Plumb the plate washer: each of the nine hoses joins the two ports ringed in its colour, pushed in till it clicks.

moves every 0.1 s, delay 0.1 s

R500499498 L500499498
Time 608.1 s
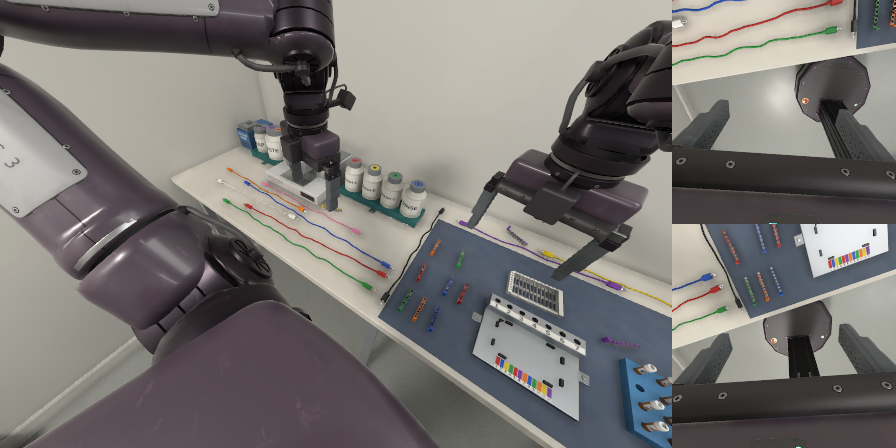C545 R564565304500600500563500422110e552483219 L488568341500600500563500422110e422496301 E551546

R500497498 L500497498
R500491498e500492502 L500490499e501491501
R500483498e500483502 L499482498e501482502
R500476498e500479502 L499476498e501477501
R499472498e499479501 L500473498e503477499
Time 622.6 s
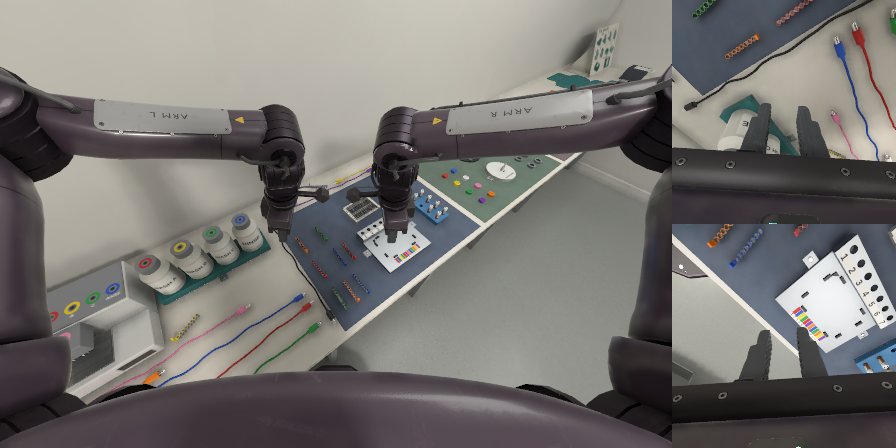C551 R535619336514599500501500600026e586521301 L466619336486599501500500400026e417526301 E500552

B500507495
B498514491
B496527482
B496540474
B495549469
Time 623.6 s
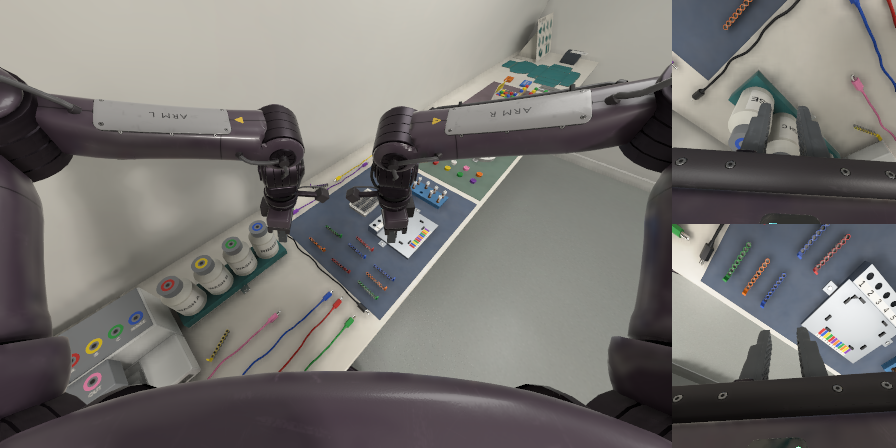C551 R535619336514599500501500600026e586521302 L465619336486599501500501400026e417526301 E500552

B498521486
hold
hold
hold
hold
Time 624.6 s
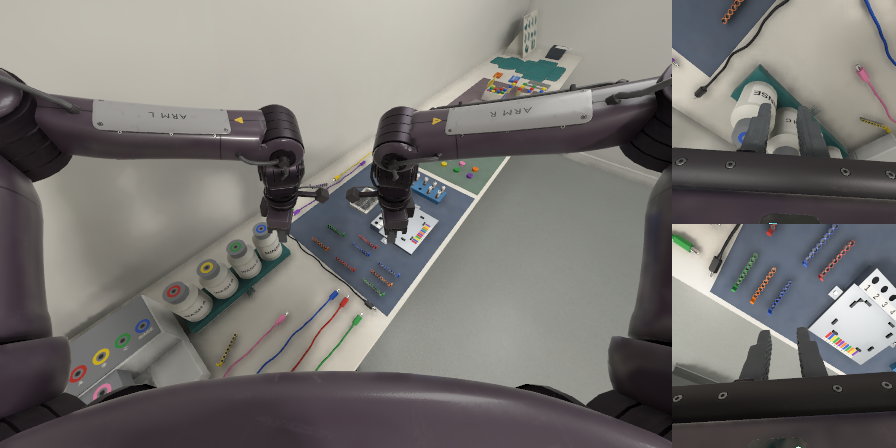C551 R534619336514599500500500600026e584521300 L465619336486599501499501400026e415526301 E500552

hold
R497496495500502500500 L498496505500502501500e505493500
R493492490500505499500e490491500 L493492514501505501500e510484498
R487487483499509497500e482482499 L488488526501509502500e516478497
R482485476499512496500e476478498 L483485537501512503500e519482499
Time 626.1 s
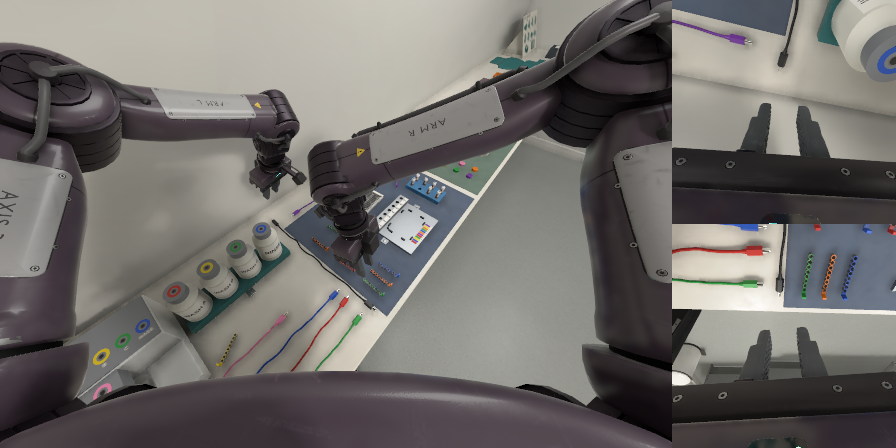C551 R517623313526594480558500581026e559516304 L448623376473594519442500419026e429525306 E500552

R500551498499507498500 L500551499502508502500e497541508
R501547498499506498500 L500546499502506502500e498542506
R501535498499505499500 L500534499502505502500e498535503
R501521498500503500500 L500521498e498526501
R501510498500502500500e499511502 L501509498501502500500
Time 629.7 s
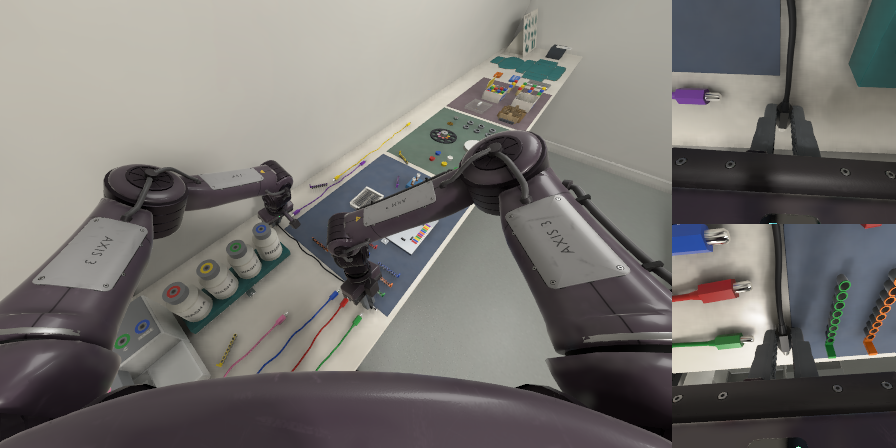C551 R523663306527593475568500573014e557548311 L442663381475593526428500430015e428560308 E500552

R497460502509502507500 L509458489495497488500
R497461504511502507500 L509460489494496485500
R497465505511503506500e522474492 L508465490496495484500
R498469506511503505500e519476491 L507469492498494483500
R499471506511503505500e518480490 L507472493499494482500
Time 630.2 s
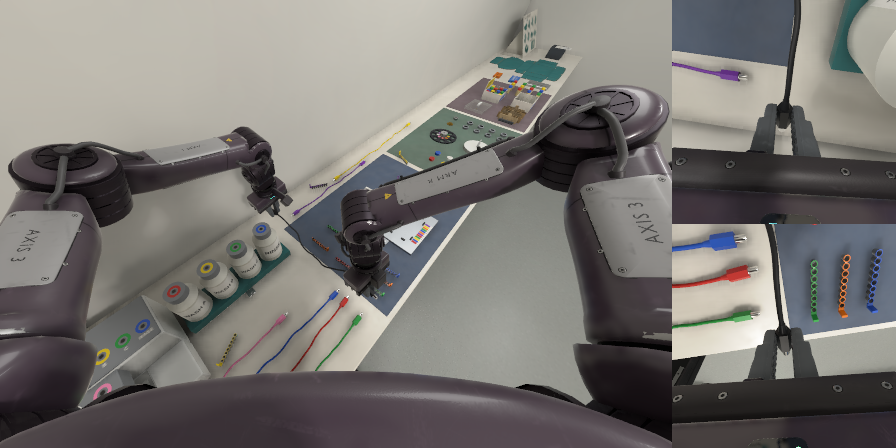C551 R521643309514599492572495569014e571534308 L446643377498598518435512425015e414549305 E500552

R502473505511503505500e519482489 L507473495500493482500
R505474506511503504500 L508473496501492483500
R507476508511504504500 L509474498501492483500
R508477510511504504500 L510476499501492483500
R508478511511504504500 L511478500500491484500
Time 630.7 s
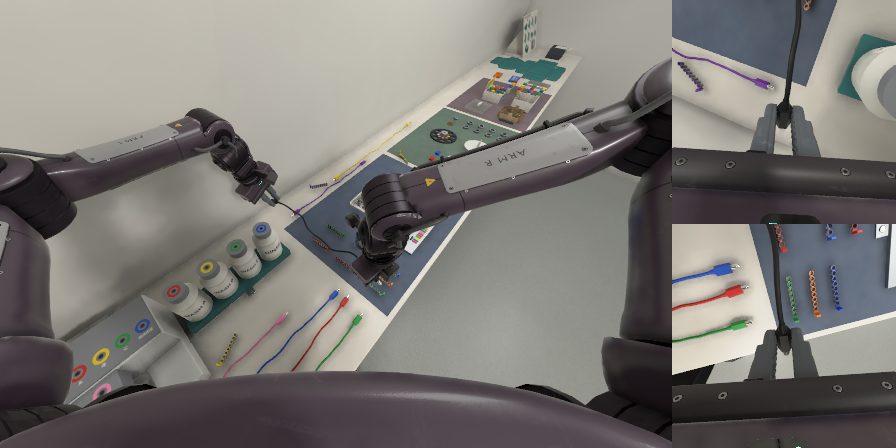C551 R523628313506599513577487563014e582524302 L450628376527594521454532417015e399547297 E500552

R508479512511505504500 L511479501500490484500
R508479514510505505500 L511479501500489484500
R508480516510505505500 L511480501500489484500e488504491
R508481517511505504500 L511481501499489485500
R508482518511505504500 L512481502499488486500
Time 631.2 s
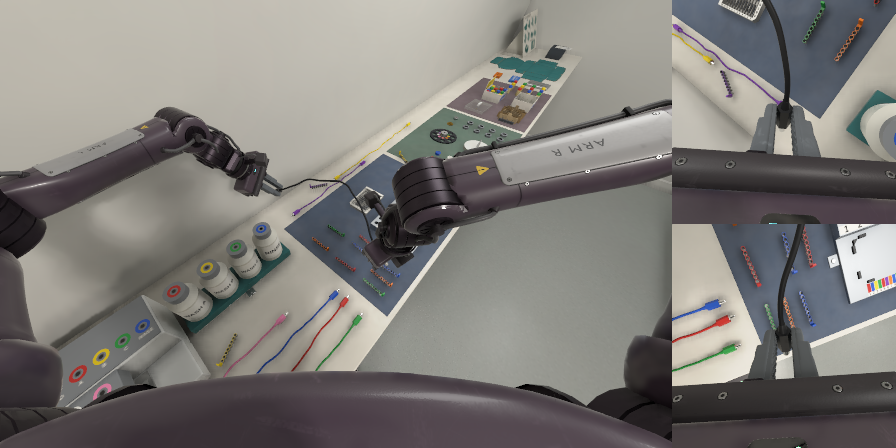C551 R527617321500595532584483552014e593519295 L456617377549582528483541410015e391550290 E500552

R507483519510505505500 L513483502499487486500
R507484520510505505500e513499489 L513484502499487486500
R508486521510506505500e511499490 L513485501499487487500
R507486521510506505500 L514486500498487488500
R507487521510506505500 L514487500498486488500
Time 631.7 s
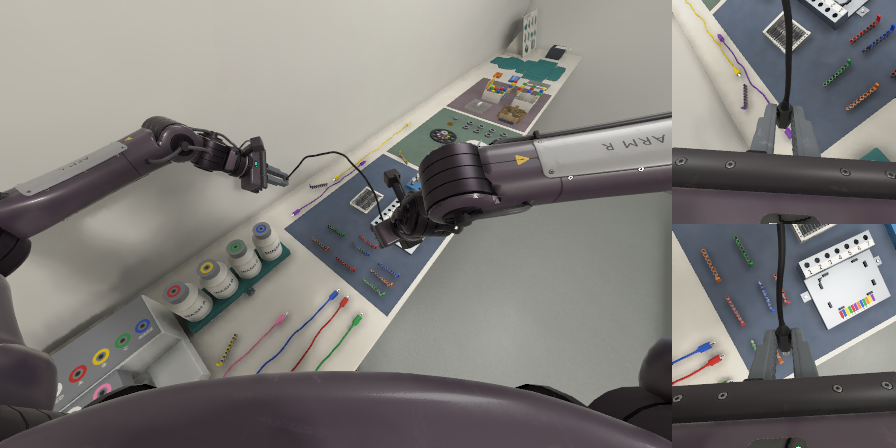C551 R531608333496587550590482540014e600518289 L463608379560569540516539409015e386554284 E500552

R507488522510506505500 L514488500498486488500
R507490523510506505500 L514490499497485489500
R507493523509506506500 L514492499497485489500
R506496523509506506500e505507499 L514495498497485490500
R505499523509507506500e502508502 L514499497496485490500
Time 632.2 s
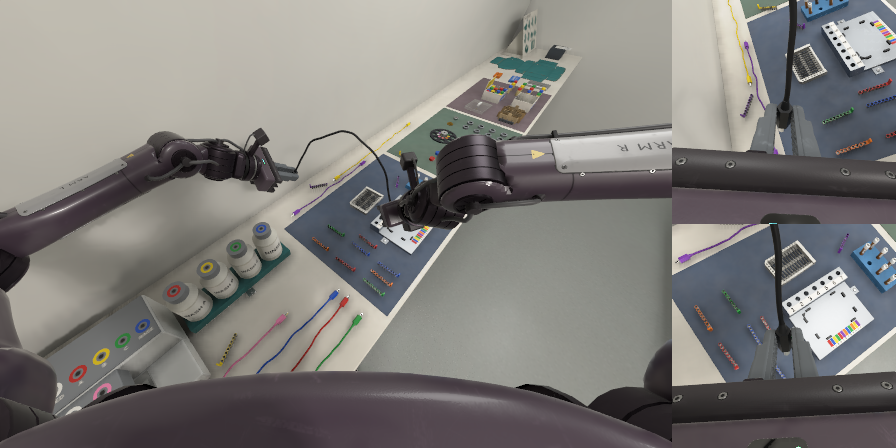C551 R534604346494576565596486526014e605521285 L470603379561558554548527416015e383559280 E500552

R504502523509507506500e504516504 L513502496496484490500
R503506523509506506500e506523505 L513506495495484491500
R503507523509507506500e503521506 L514507493494485492500
R503509522508507506500 L514508491494485493500
R501509522508507506500e498518508 L513509490495484494500
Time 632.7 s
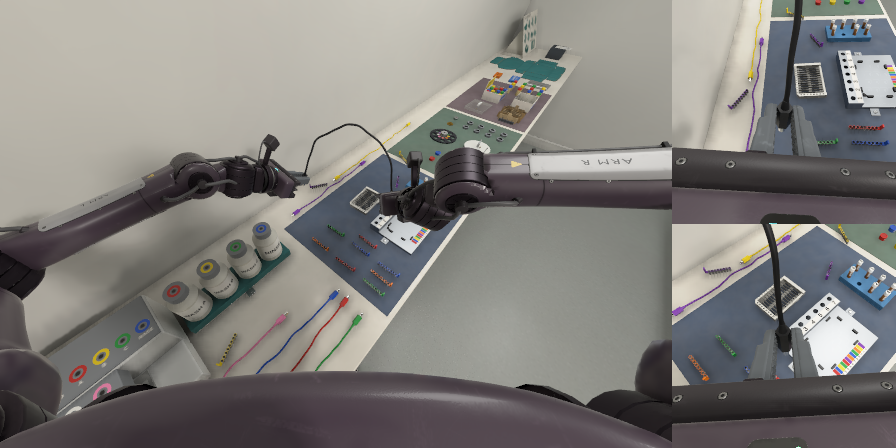C551 R536606360496564577599494511014e607529287 L477606377553555565574509433015e384564280 E500552

R500508522507507505500e497521509 L512509489496484495500
R499507522505506504500e493516511 L512508488497485497500
R499505517503504502500 L509505489498488499500
R499502510502503501500 L506503492499492500500
R499500504 L503501495500496500500
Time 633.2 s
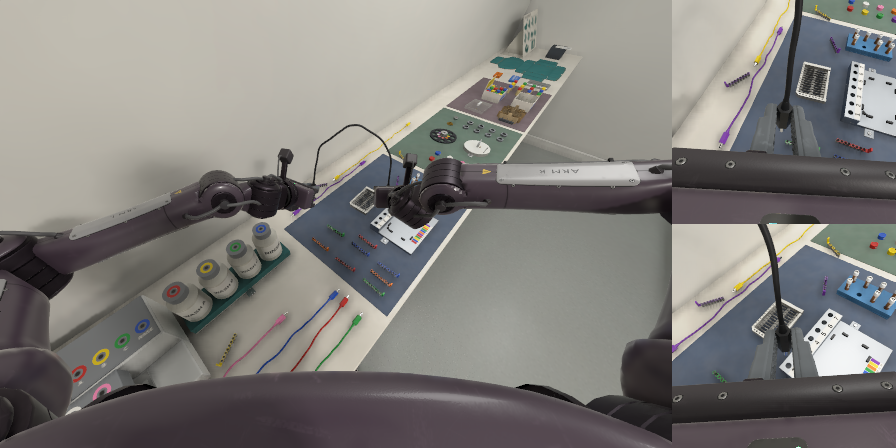C551 R536611371500556583600500500014e604537292 L483611371537556574589500455014e388569283 E500552

hold
hold
hold
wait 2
B500500502
B499501507
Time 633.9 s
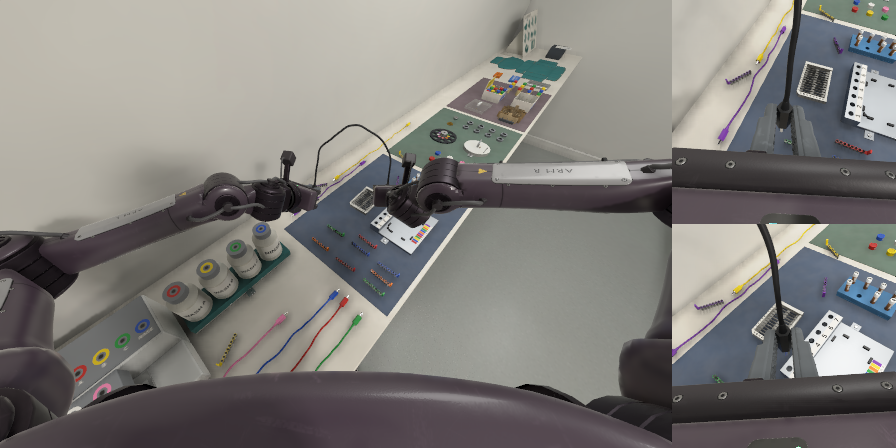C551 R536611372501556583600500499014e604538293 L484611371536556575590500456015e389569284 E500552

B498501513
B498502520
B497503528
B496504535
B495504541
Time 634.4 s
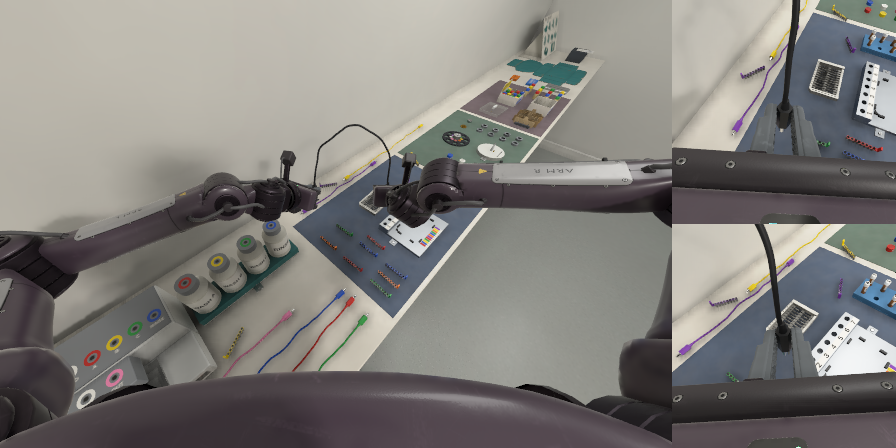C551 R536611372500556583600501499014e603538293 L483611371536556575590501457015e388569284 E500552

B494505546
B494506552
B493506558
B492506563
B492507567
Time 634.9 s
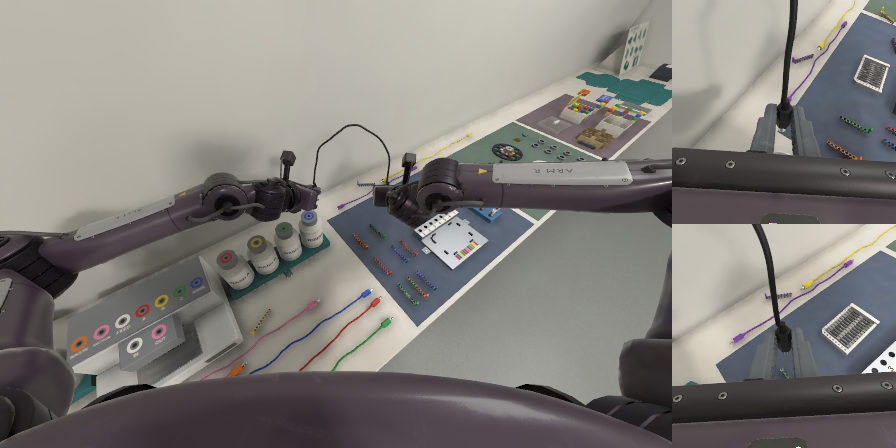C551 R536611372501556583600500499014e604538293 L483611371536556575590500456015e388569284 E500552

B492507571
B491507575
B490508578
B490508580
B490508581
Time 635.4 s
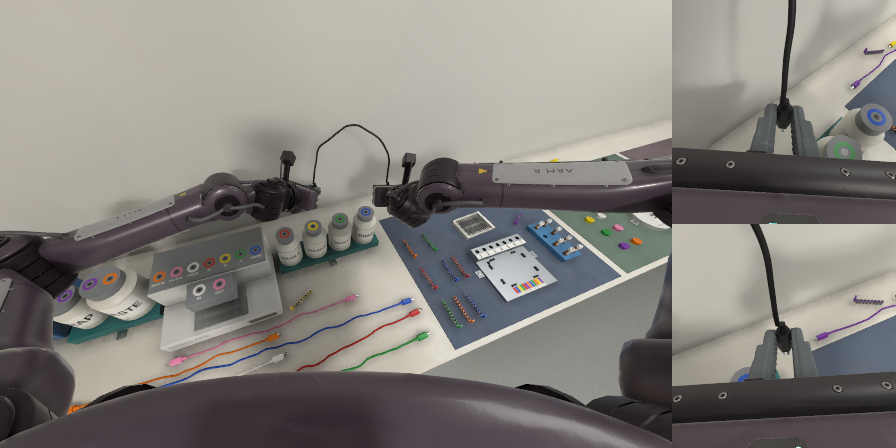C551 R536611372501556583600500499014e604538292 L483611371536556575590500456015e388569283 E500552

B490508583
B490508583
L500499499 B490508583
B490509582
B490509581
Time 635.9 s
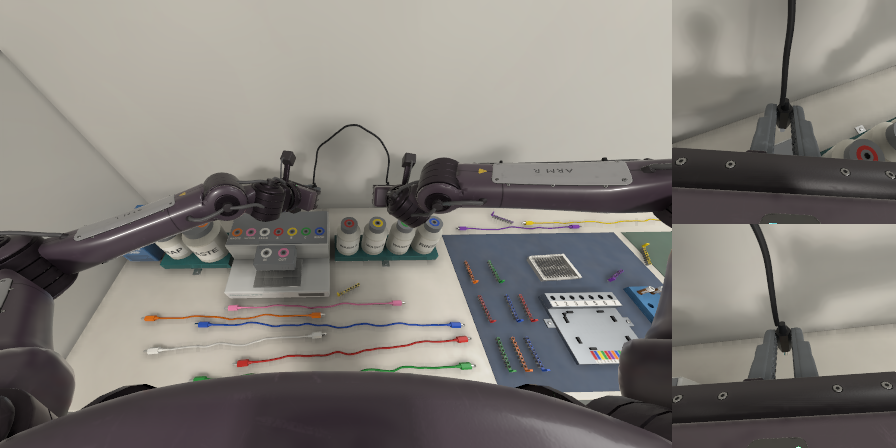C551 R536611372501556583600500499014e601538295 L484611371536556575590500456014e386569279 E500552

B490508579
B490507577
B491507574
B491507571
B492507566
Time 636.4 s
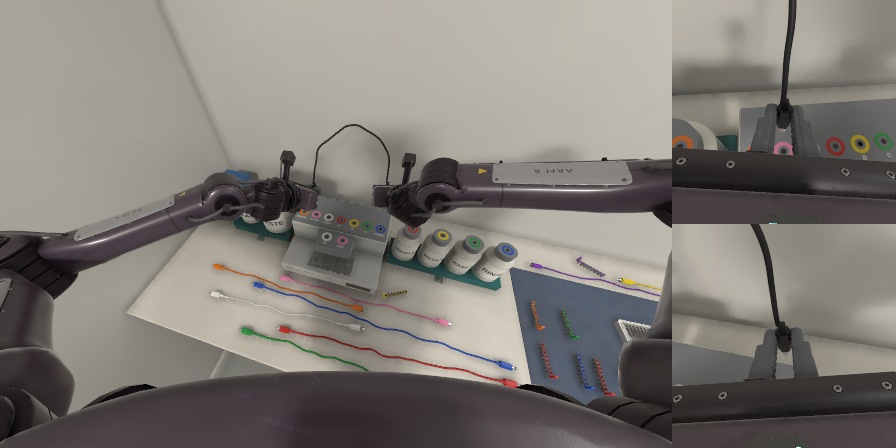C551 R536611372501556583600500499014e604538293 L484611371536556575590500456014e389569284 E500552

B492506561
B493506556
B494505551
B495505545
B495504539
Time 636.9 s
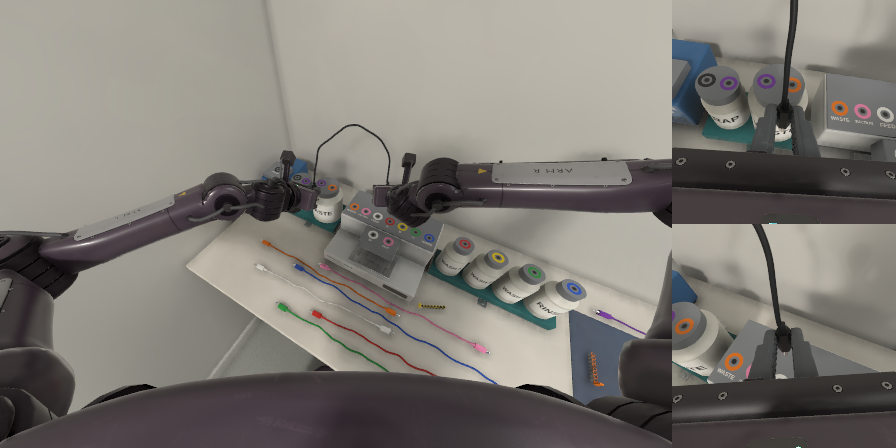C551 R536611372501556583600500499014e604538293 L484611371536556575590500456014e389569284 E500552

B496503533
B497502526
B498502519
B499502512
hold
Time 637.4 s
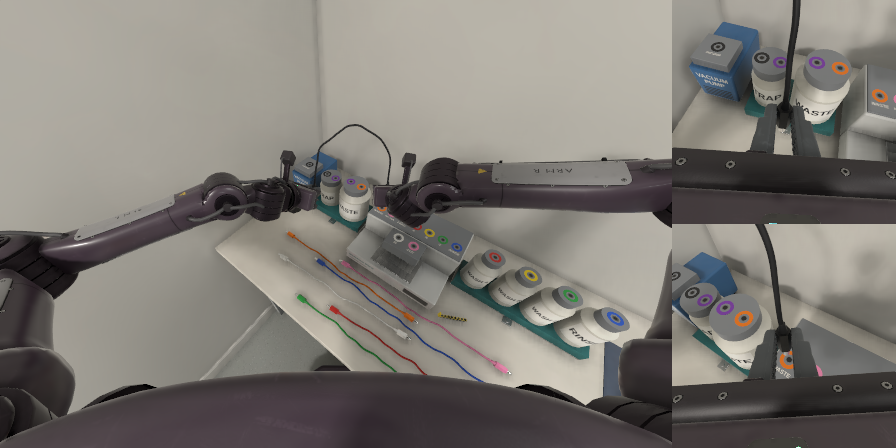C551 R536611372501556583600500499014e604538293 L484611371536556575590500456014e389569284 E500552

hold
hold
hold
hold
hold
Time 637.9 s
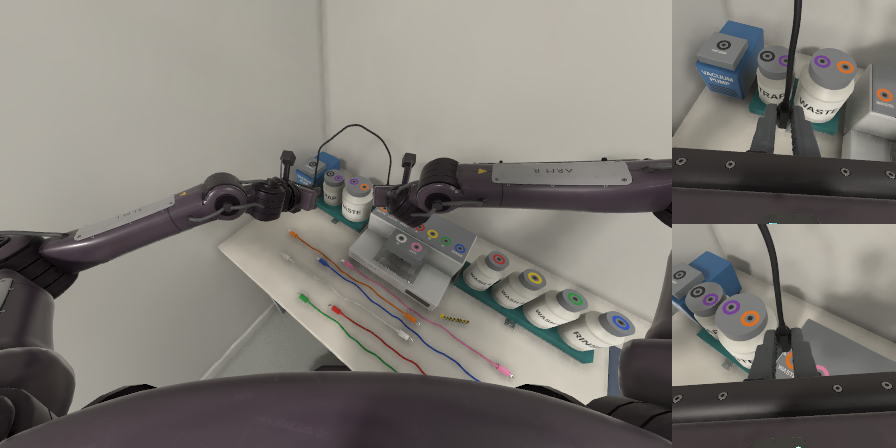C551 R536611372501556583600500499014e604538293 L483611371536556575590500456014e388569284 E500552

hold
R499499500 L500499500
R496499503 L499500506
R491499507 L499501515
R483498514500501500500 L497503529500501500500
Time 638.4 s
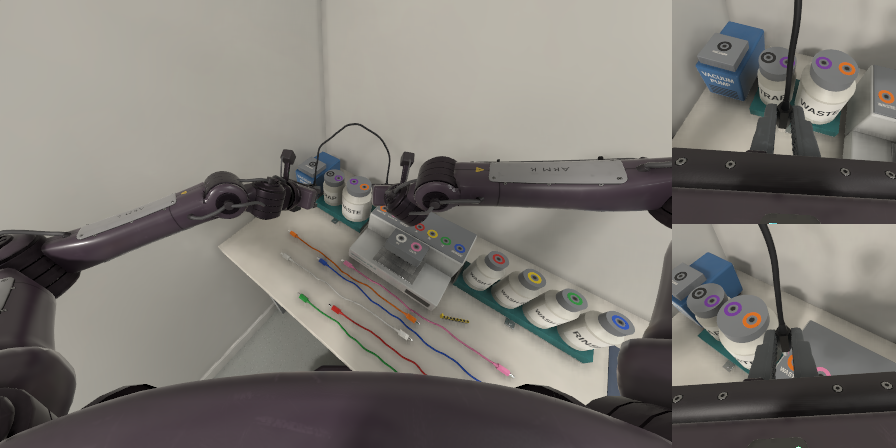C551 R535611373501556583600500499014e603538294 L483611373536556575590500456014e389569284 E500552

R476498521 L496504541
R472498525500501500500e467502521 L494505548e520500519
R471498525e465502520 L494505549500501500500e523498520
R471496525500501500500e465504518 L495504549e527499521
R472496524500501500500e465506516 L495504549e531499522
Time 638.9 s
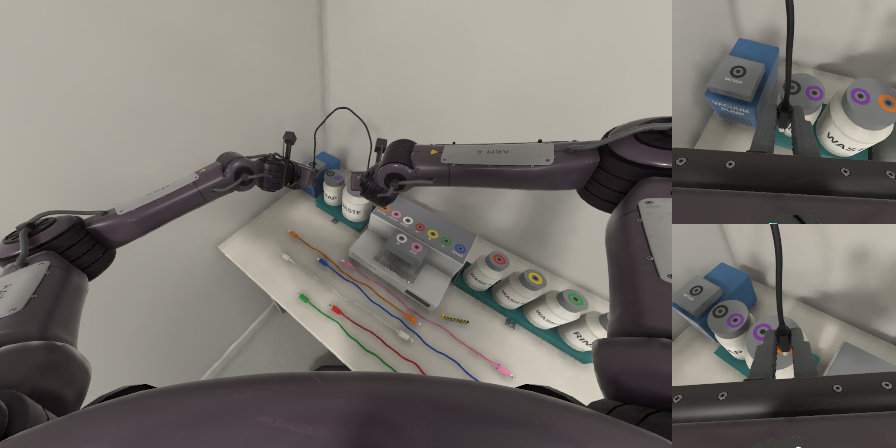C551 R521610386502556583600500497014e589539303 L481614397537556574589500455014e398570292 E500552

R473496525e464507514 L495505549501501500500e536498523
R473496525501501500500e464507512 L495505548e541496524
R475497522e466506509 L496504544500501500500
R478498519500501500500 L497503539
R483497515 L497502530
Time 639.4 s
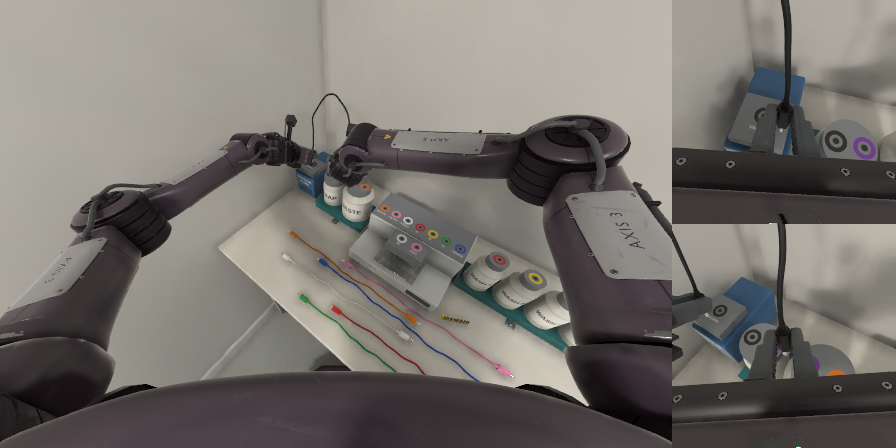C551 R506609399504556583600500495014e570542309 L478617424539556573588500453014e417568303 E500552

R487498510 L498502521
R492498505 L499499511
L500498502
L500498497
hold
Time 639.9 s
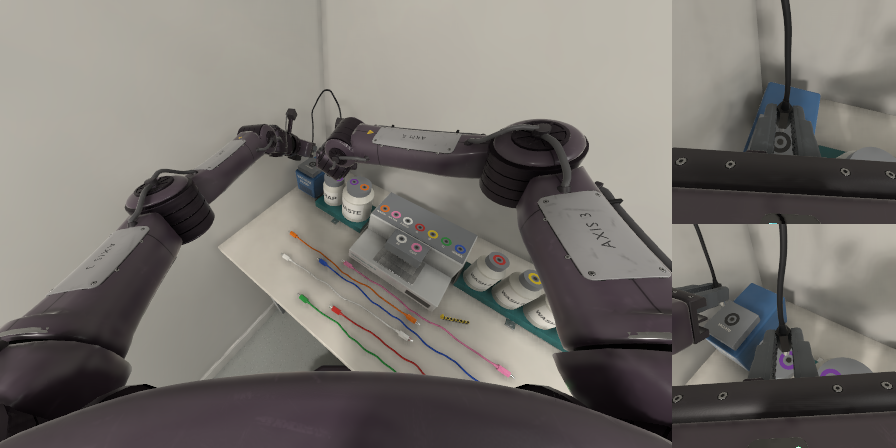C551 R501609404504556583600500495014e562544310 L477618433539556573588500453014e435565308 E500552

hold
R501499499
hold
R502499499
hold
R501499499
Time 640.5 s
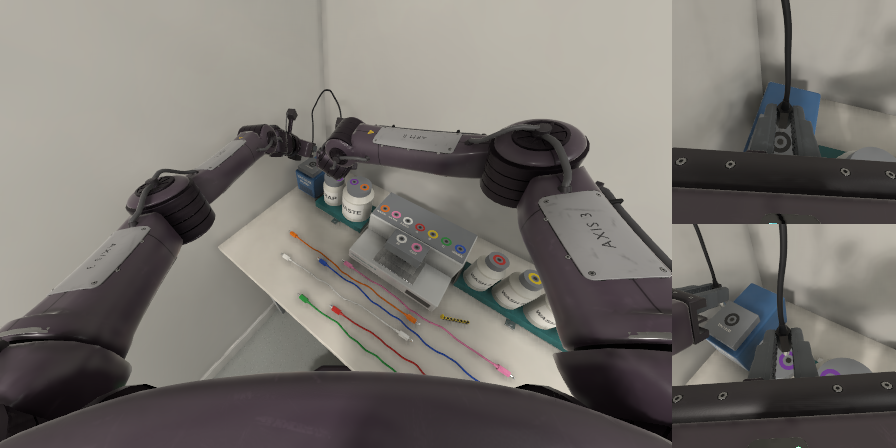C551 R501609404504556583600500495014e562544310 L477619433539556573588500453014e435565308 E500552

hold
hold
hold
L500504495503500498500
L500509494507501496500
L499515493511501495500
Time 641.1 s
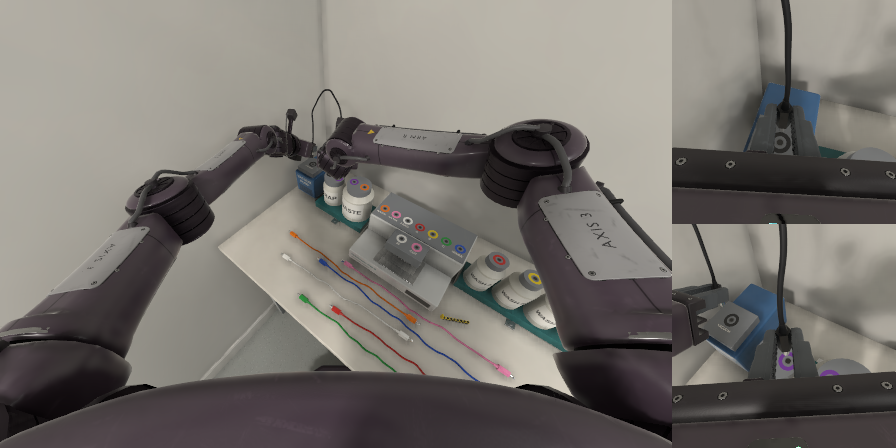C551 R501609404504556583600500495014e562544310 L477619433539554574588500453014e434566308 E500552

L498517494512500494500
L498515494509500495500
L500511495506500497500
L501509496
L502509496500500500500
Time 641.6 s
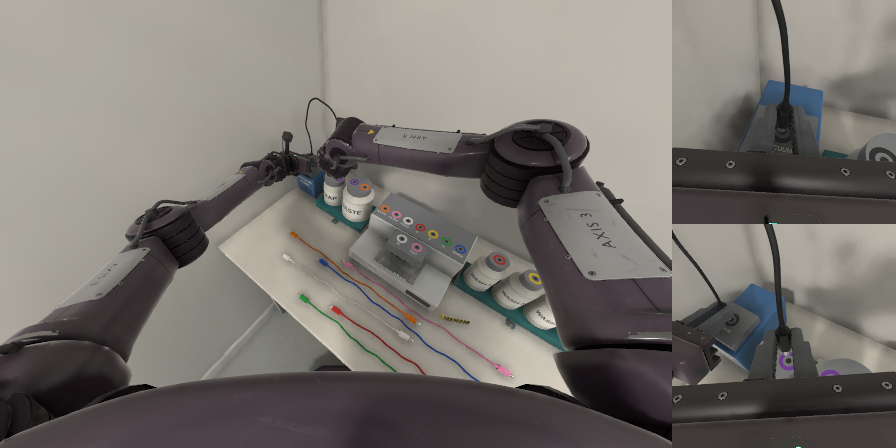C551 R501609404504556583600500495014e562544310 L476628432544538581588500452014e429577303 E500552

L501507497
L500507496498500501500
L500507496
R501500500
hold
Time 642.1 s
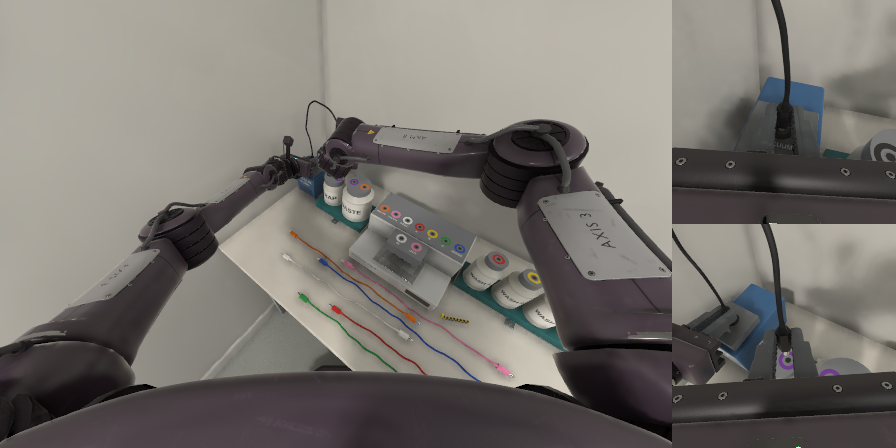C551 R501609405504556583600500495014e562544311 L477630433544537582588500453014e432578305 E500552

hold
hold
L500505496
L500508495498500501500
L500512495
L500516495497500502500
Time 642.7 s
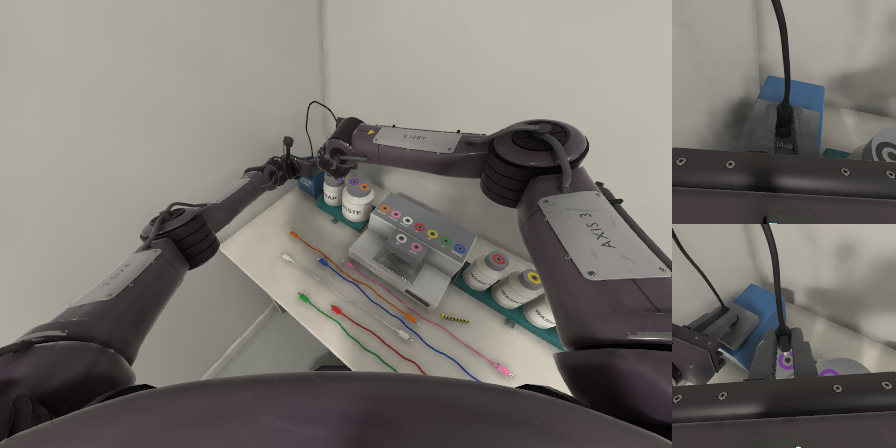C551 R501608405504556583600500495014e562544311 L477630433544537582588500453014e433578305 E500552

L499519495495500502500
L499523495
L499525495494499503500e527500501
L499521494
hold
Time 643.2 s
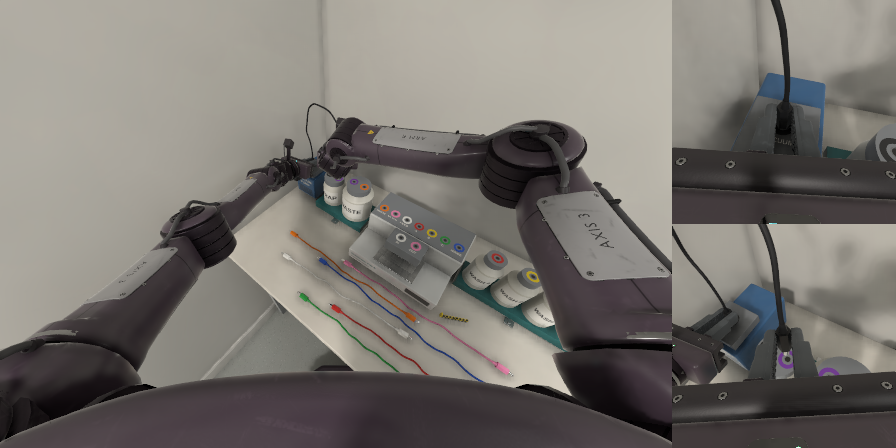C551 R501608406504556583600500495014e562545313 L476632435544537582588500452015e441578307 E500552

hold
hold
L500517495495500502500
L500510495497500502500
L500503495498500501500
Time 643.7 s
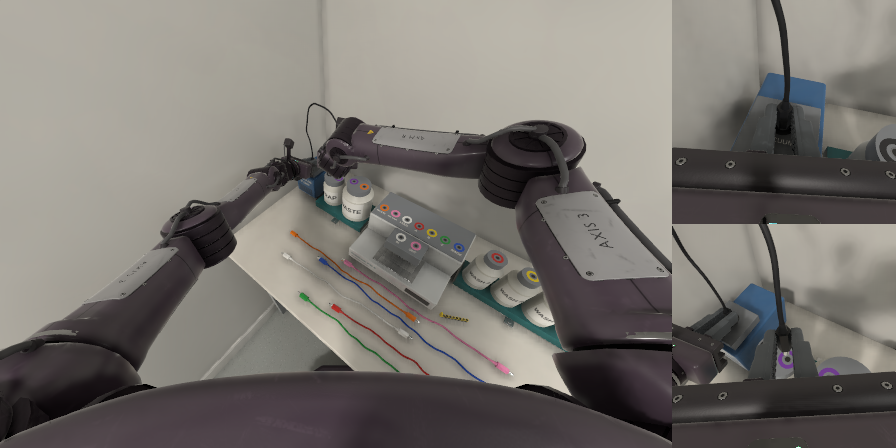C551 R501608406504556583600500495014e561545313 L476632434544537582588500453014e441578307 E500552

L500498496499500500500
L500497496
hold
hold
L500496496
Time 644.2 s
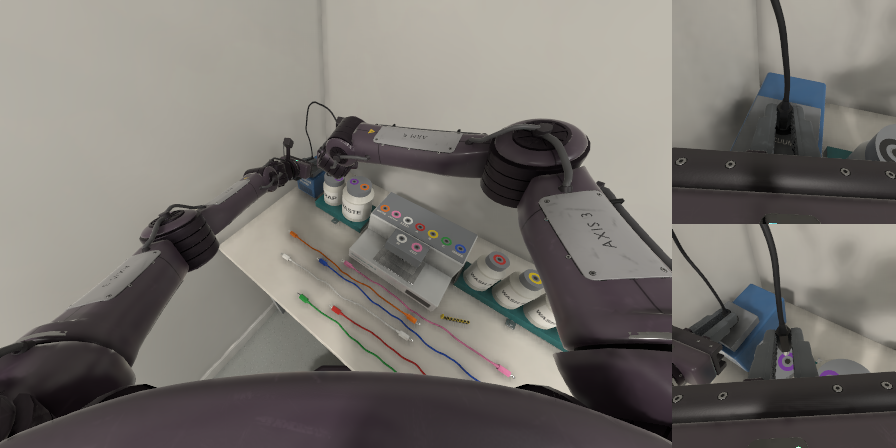C551 R501608404504556583600500495014e562544310 L476632432544537582588500453014e433579303 E500552

hold
hold
L500496496500500500512
hold
L500497496
hold
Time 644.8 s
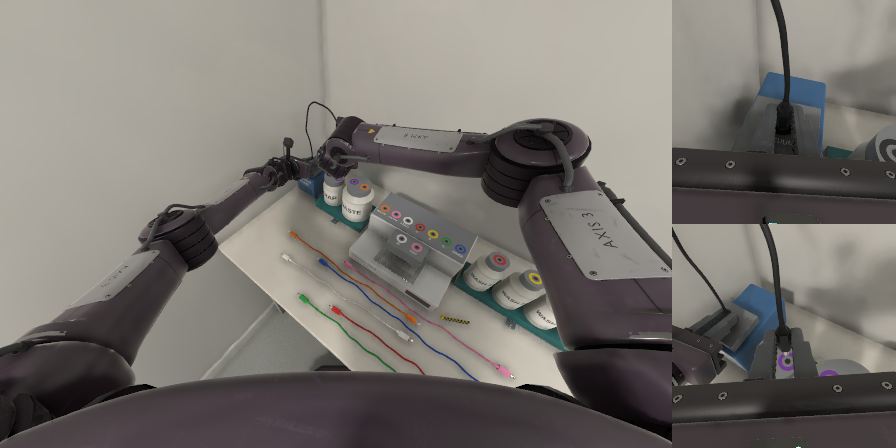C551 R501608404504556583600500495014e562544310 L476632432544538581588500453014e432579303 E500552

hold
hold
L500500495
L499497492
L496494488
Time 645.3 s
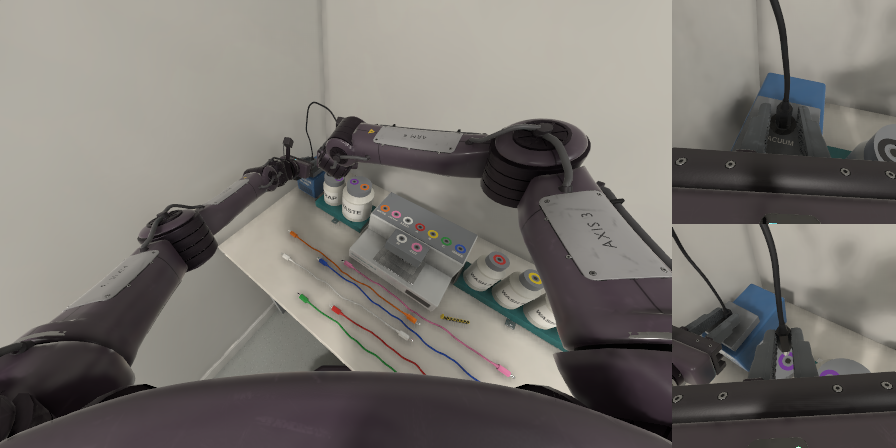C551 R501608404504556583600500495014e562544310 L476631432544538582588500453026e432579303 E500552

L491490481
R500499498 L487487475
R498500501 L483485470
R494503504 L481485467
R489507509 L478486465
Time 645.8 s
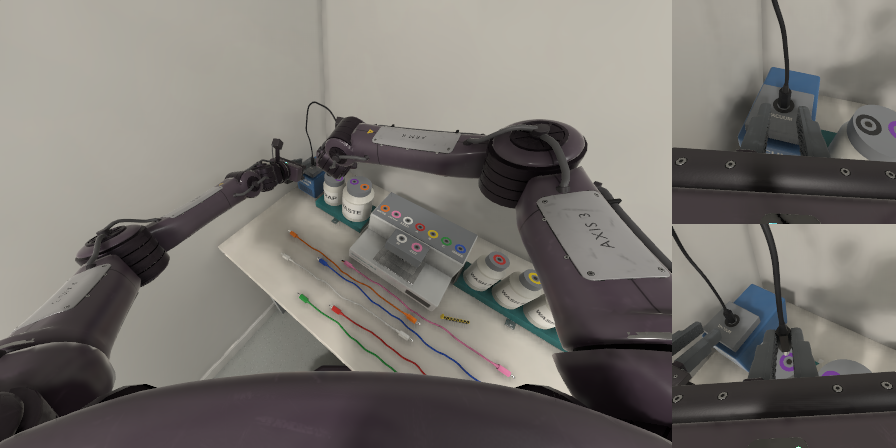C551 R501609405504556583600500495014e562544311 L470625420544538582588500453026e412580296 E500552

R485510513 L478487467
R486509512 L483491474
R490506508 L490494483
L497496492
L501498497
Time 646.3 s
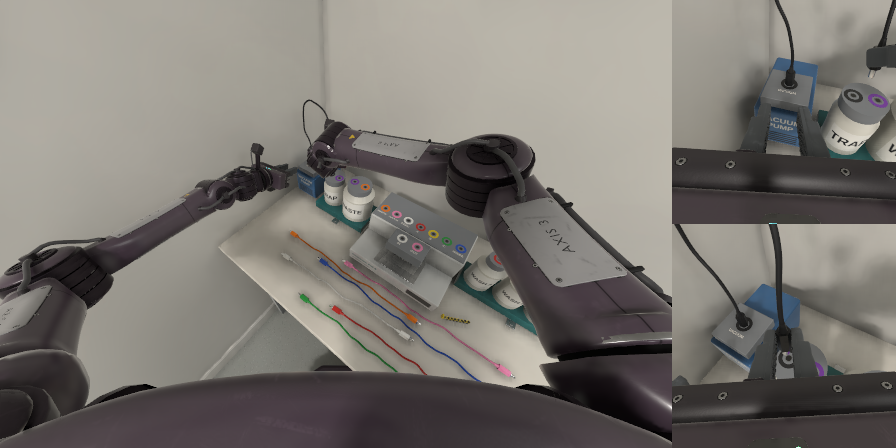C551 R494613411505556583600500495014e552549311 L461620407544538582588500453026e395579284 E500552

R502499498
hold
hold
hold
hold
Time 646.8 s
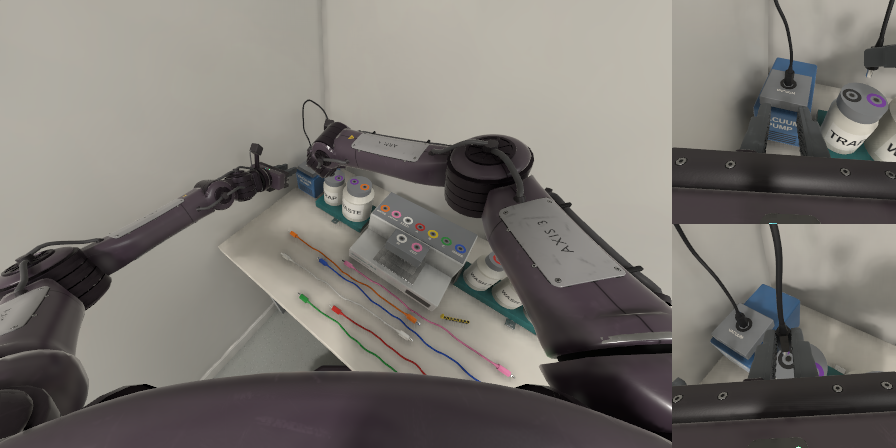C551 R494613411504556583600500495014e551549311 L460620407544538582588500453026e394579284 E500552

R501499497e495500500
Re495500500
hold
hold
R501503500504500500500
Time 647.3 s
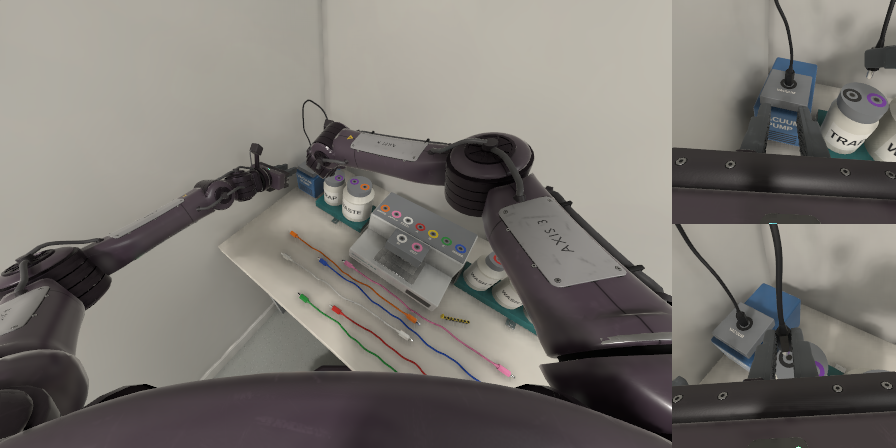C551 R494613411504556583600500495014e551549311 L460620407544538582588500453026e394579284 E500552

R502509500508500500500
R503516500512500499500
R503519501514500499500
R501517499510500500500
R502512498506500500500
